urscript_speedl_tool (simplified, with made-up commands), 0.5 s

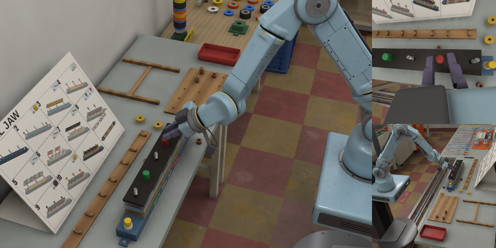R -52 876 956, -79 61 10, 13 1 99, 23. Base. Camera 1003, 0 66 75, 100 0 0

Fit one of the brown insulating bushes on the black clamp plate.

speedl(in_tool([-0.009, 0.049, -0.049, 0.32, -0.49, -0.33]), a=5)
rq_move(161)
set_base([0.000, 0.000, 0.000])
